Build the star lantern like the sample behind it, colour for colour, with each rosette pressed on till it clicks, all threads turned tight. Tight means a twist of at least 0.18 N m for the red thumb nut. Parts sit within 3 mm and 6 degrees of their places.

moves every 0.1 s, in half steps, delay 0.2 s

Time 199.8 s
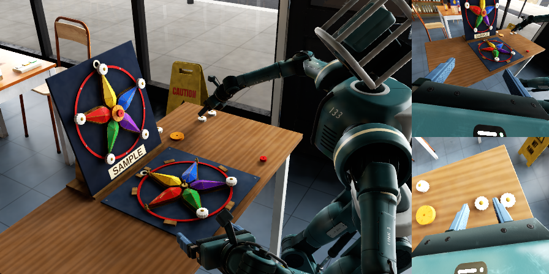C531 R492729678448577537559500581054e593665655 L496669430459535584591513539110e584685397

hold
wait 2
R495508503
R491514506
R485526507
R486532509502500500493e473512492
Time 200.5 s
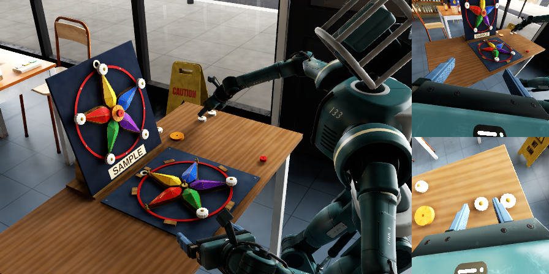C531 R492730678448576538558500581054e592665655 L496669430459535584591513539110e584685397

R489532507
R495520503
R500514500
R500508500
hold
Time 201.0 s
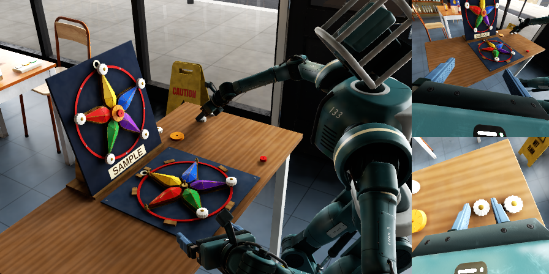C531 R489737680448576538558499581047e587668653 L496669430459535584591513539110e585685397

hold
R500500500498500500481
hold
R500500502500500500500
hold
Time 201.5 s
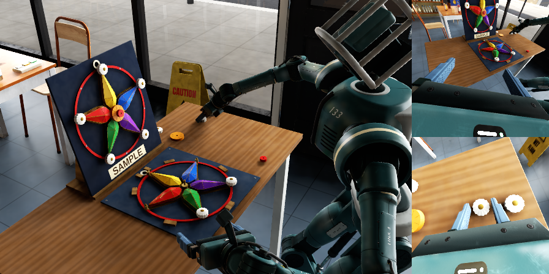C531 R489738680448576538558500581044e587669653 L496669430459535584591513539110e585685397

hold
hold
R500484498
R499464496
R499436488500498500500
R502424471500494500500
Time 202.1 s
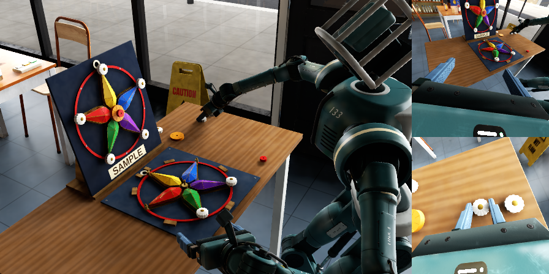C531 R489737680448576538558500581036e588668653 L496669431459535584591513539110e585685397

R502434438500488500500
R506460408500482500500
R506482390500480500500
R507496386500480498500
R507500386498480498500
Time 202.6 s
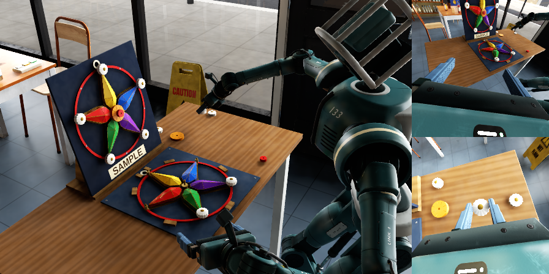C531 R490722668445576534552500586036e593663655 L496669430459535584591513539110e585685397

R507500386498480500500e491502498
R507502386500478500500e485500497
R507502386500478500500e480508494
R508500383500480500500e473512492
R509500385498480498500e469516489
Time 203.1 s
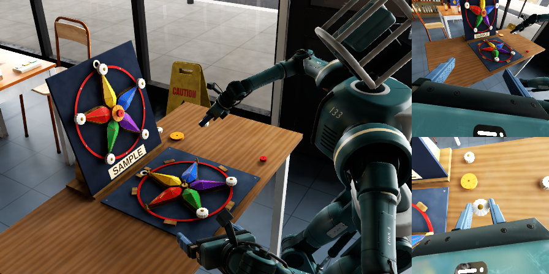C531 R492721638440576523535499594036e592663655 L496669430459535584591513539110e584685397

R507500386498480498500
R507504388500480500500
R503508388500482500500
R498514400500484500500
R491522432
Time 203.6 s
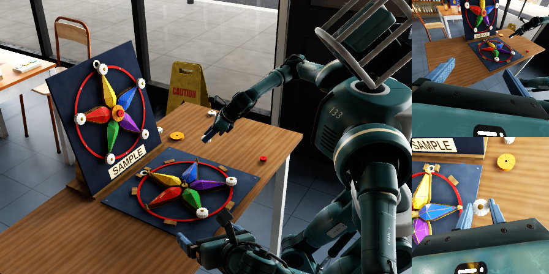C531 R494721608437577511517500598036e584668652 L496669431459535584591513539110e584685397

R487526470500496500500
R488522492
R492512500
hold
hold
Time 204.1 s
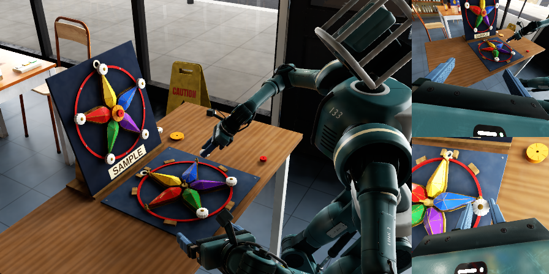C531 R492726593436577507510499599036e575674646 L496669431459535584591513539110e584685397

hold
R500500502
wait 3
R494502499
R486502501
R474504502e484496493
R466506504
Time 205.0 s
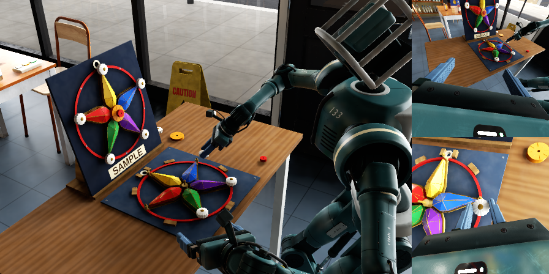C531 R491727593436577507510499599036e575675646 L496669430459535584591513539110e584685397

R472510504
R484516502
R494516501
R498514500
R500510500
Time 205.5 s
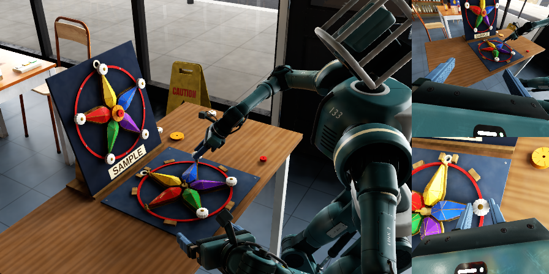C531 R485729594436577507510500599036e571675644 L496669430459535584591513539110e584685397

hold
R500502500
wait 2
R500508500
R500512500
R502518500
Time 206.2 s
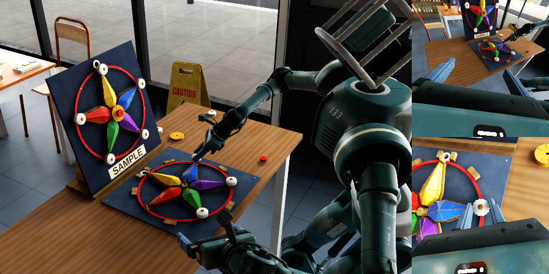C531 R484731594436576507510500600036e571676643 L496669430459535584591513539110e584685397

R502520500
R500520502
hold
R500510502
R500502502
R500496500
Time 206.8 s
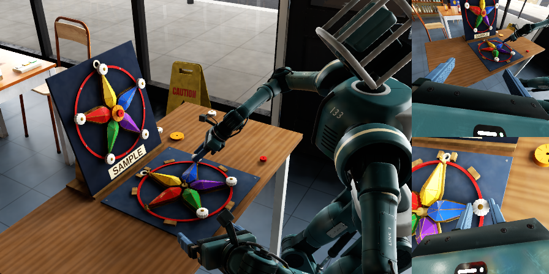C531 R484732594435576507510500600036e571677643 L497669430458535584591513539110e585685397

R500494500
R500492500
hold
hold
hold
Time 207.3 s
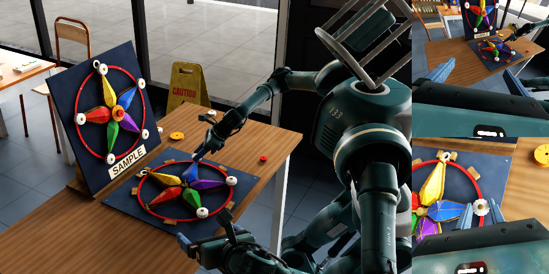C531 R485731594436577507510499599036e571676643 L496669430459535584591513539110e584685397

hold
R500502500
R500506500
hold
R500502500500500500511
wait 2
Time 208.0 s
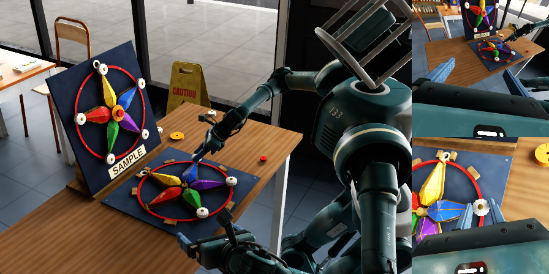C531 R484732594436576507510500600037e571676643 L496669431459535584591513539110e584685397

hold
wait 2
R500484500
R501466506
R508452535500504500500
R516452568500508500506
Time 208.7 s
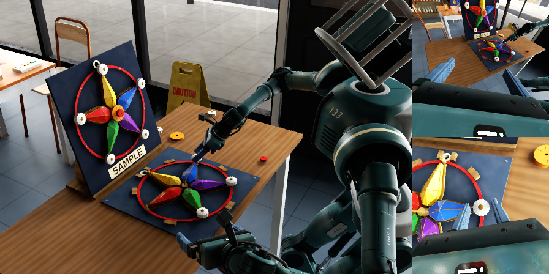C531 R484730594436577507510500600047e571676643 L496669431459535584591513539110e584685397

R524468595500516502500
R527486609501522504500e561468533
R529498617501526504500e560466529
R527500619501528504500e557470524
R529500617500528502500e553476519
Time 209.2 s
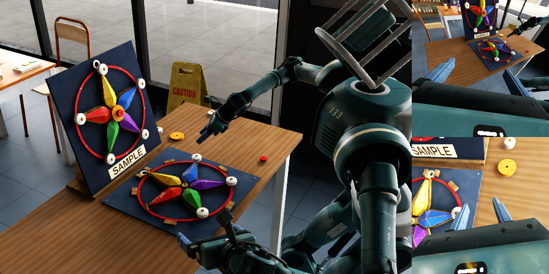C531 R490721615436575515523500597053e582669651 L496669430459535584591513539110e584685397

R529500619500528502500
R529500617501526504500
R530500616503526503500
R530498616502526502500
R530500616502528502500
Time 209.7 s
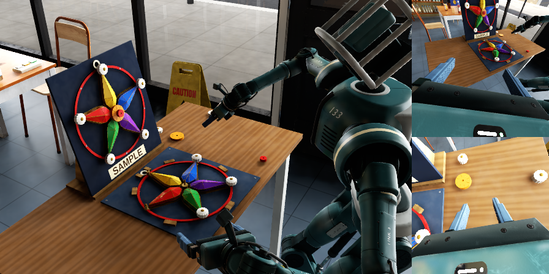C531 R497722646440574531546500589053e596662656 L496669430459535584591513539110e584685397

R529500617503528503500
R529504617503526503500
R521514612502524502500
R513528604502520502500
R502538571500514502500
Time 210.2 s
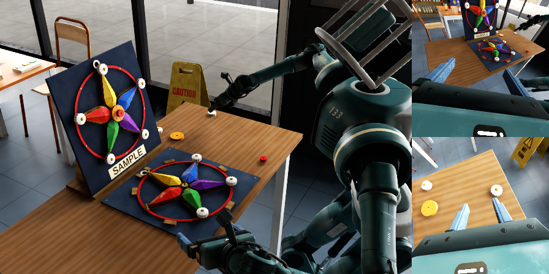C531 R504722676447572546566500575053e604658657 L496669430459535584591513539110e584685397

R492538539
R491526514
R493514506502500500500
R498506500
hold
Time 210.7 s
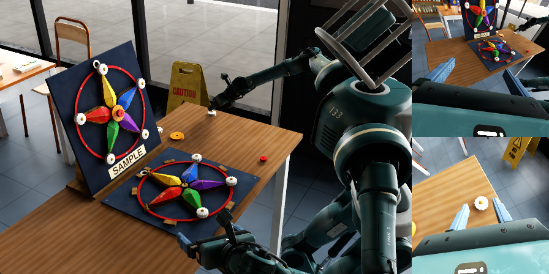C531 R504730690451571550572501570053e600662657 L496669430459535584591513539110e584685397

hold
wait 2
R495504503
R490510509
R485522514
R483530516500500500493
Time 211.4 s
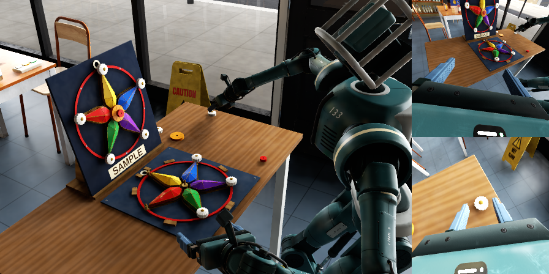C531 R503731691451571551572500570053e599663656 L496669430459535584591513539110e584685397

R488528511
R495520505
R500512502
R500508502
hold
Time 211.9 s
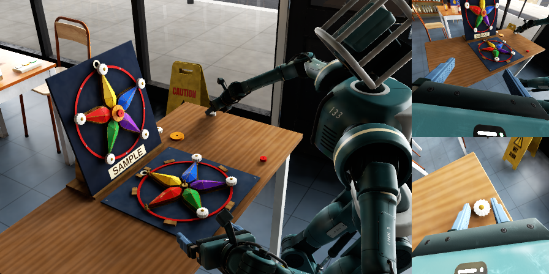C531 R500737693451571551572500570046e595666655 L496669431459535584591513539110e584685397

hold
R500500498500500500481
hold
hold
hold
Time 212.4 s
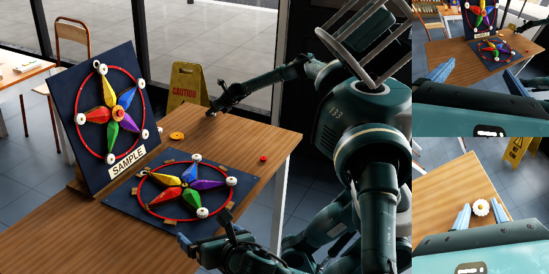C531 R500738693451571551572500570041e594667655 L496669430459535584591513539110e584685397

hold
hold
R500484500
R500464498500498500500
R493436489500496500500
R485422471500494500500
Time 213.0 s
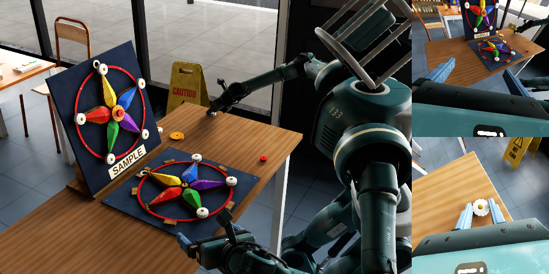C531 R500736693451571551572500570036e595667655 L496669431459535584591513539110e584685397

R472434439500488500500e501478504
R462460412500482500500e490488500
R454484398500478500500
R453496394498476500500
R453502392498474500500
